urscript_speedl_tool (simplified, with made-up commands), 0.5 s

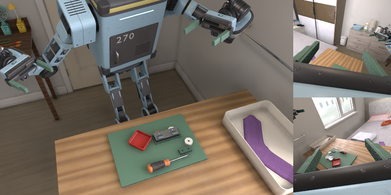R -400 543 629, 87 10 -48, -49 5 -87, 110. L 176 409 688, -74 13 -66, -66 8 75, 110. Base. Camera 942, -1 72 70, 100 1 0

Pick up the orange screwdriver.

right: speedl(in_tool([0.000, 0.001, 0.001, 0.00, -0.01, 0.01]), a=5)
right: rq_move(0)
left: speedl(in_tool([-0.005, -0.003, 0.000, 0.00, 0.00, -0.01]), a=5)
left: rq_move(0)
set_base([0.000, 0.000, 0.000])
